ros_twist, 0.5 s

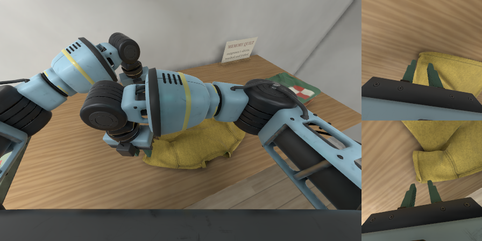R 370 122 860, 0 -6 -100, -9 -99 6, 30. L 640 170 863, 10 -2 -99, 41 -91 6, 30. Base. Head 0 52. Camera 213 0 1226, 62 0 -79, 0 -100 0

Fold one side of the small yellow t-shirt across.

right_twist: {linear: {x: 0.006, y: 0.003, z: -0.075}, angular: {x: 0.00, y: 0.00, z: -0.02}}
right_gripper: {position: 0.027}
left_twist: {linear: {x: 0.009, y: -0.003, z: -0.072}, angular: {x: 0.00, y: 0.00, z: 0.00}}
left_gripper: {position: 0.027}
cmd_vel: {linear: {x: 0.000, y: 0.000}, angular: {z: 0.000}}
head: {pan: 0.00, tilt: 0.00}
